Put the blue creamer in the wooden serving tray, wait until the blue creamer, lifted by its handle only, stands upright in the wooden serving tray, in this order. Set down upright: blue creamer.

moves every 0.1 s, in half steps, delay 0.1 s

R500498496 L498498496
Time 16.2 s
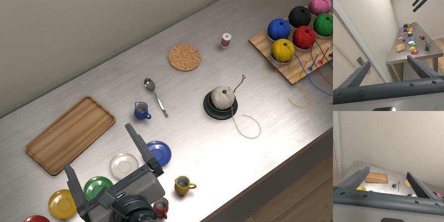C559 R482742376465541584582469549128e572710267 L342770318553523581578525442128e309825216

R508508507498500501500
R518528525494498501500 L501498497
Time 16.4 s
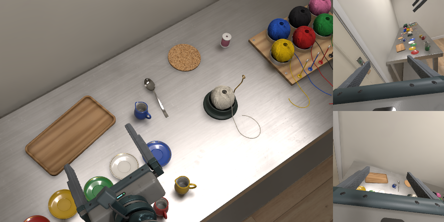C559 R482742376465541584582469549128e572710267 L342770318553523581578525442128e308825216

R531550547489494501500 L501498497
R543568564487492500500e491488528
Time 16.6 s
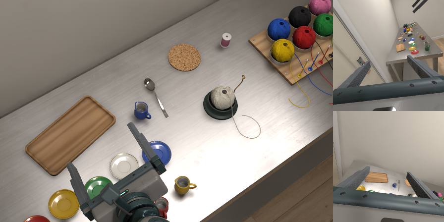C559 R484745378465543583581470550128e572710267 L342770318553524581578525442128e308825216

R550578574484492499500e486480540
R554582576484494499491
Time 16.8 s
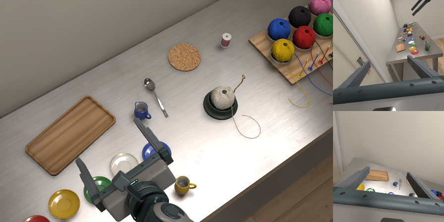C559 R487751384462546580580472553128e572709269 L342770318553524581578525442128e308825216

R552578573484494499500
R546570565486494498500e464448559
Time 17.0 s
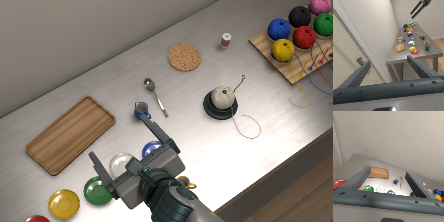C559 R492759391461551577579475556119e570707273 L342770318553524581578525442128e308825216

R540562556488494499486e457446564
R539544546493500499500e444428560
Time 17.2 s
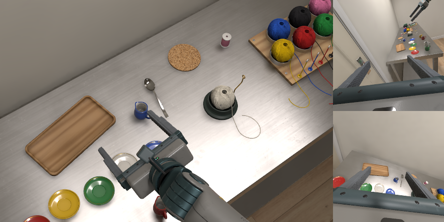C559 R496765397459554574577477559106e567702278 L342770318553524581578525442128e308825216

R535526532e422402555
R520512519497502499500e399382557
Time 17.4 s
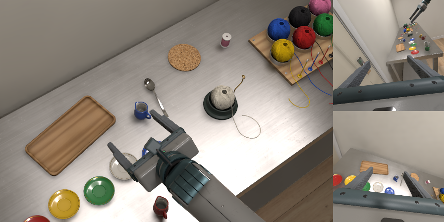C559 R499770401459556572577479560105e563696283 L342770318553524581578525442128e308825216

R502508508496496500500e397398558
R496508506e424436549
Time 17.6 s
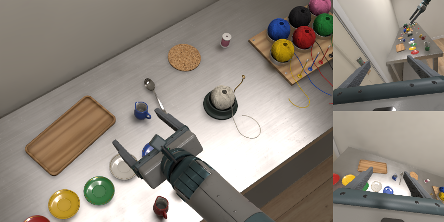C559 R501771403460557572577479560105e555686287 L342770318553524581578525442128e308825216

R501512506
R508512507498498501500
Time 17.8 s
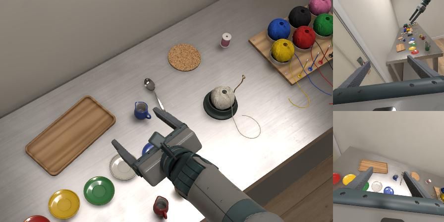C559 R500772404459558570576480561105e546679292 L342770318553524581578525442128e308825216

R511512508
R509508509497498499500e487498524
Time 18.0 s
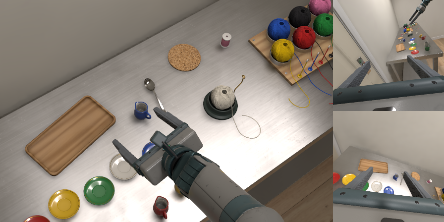C559 R501773405458558570576481562105e545678294 L342770318553524581578525442128e308825217

R506510508e491502522
R506508508497500499500e491502522
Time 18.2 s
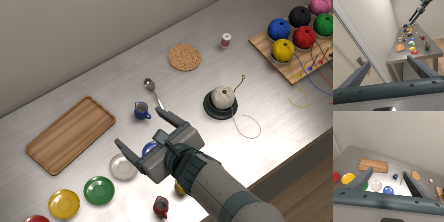C559 R502774406458559569576481563105e544678296 L342770318553524581578525442128e308825216

R506510508498500501500e491504522
R506510508498500501500e492506521
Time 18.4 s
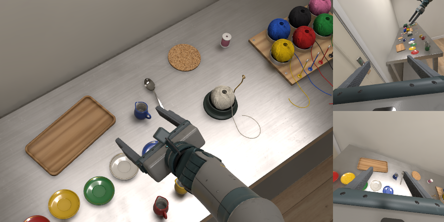C559 R502775407458559569576481563105e543678298 L342770318553524581578525442128e308825216

R511518515496498500487e485508534
R523542535491496500500e464514570
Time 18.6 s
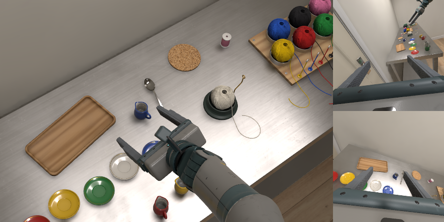C559 R503776408457559568576482563100e542678299 L342770318553524581578525442128e308825216

R534568557487494500487e448530604
R540588572484492499500e442550625
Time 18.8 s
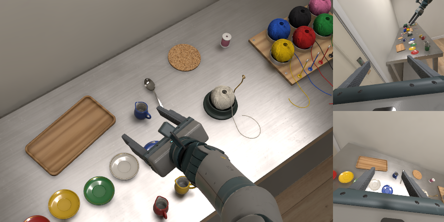C559 R505780411456561566575484565079e540678303 L342770318553523581578525442128e308825216

R540594576482492500486e448570624
R539594574484492499500e455584616
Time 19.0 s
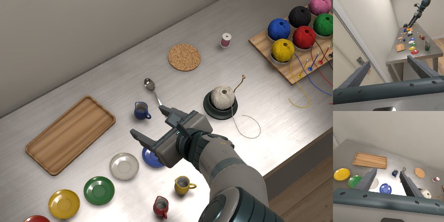C559 R508788418455565561573487567066e534682314 L342770318553524581578525442128e308825216

R536594571484494499497e463598608
R529598570484494499500e472614600
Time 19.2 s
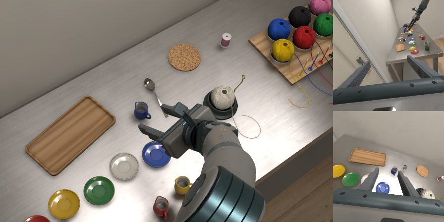C559 R512797424453568556571491570062e530688324 L342770318553524581578525442128e308825217

R521598568485494501500e485624585
R514596562487494500500e488626572
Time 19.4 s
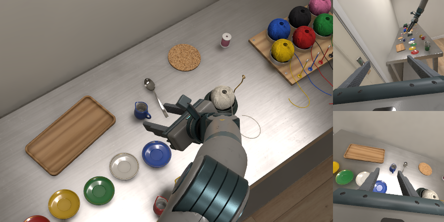C559 R514805431452571551569495572062e527697333 L342770318553524581578525442128e308825216

R509586551488496499500e492616557
R505566539493498499500e502598537
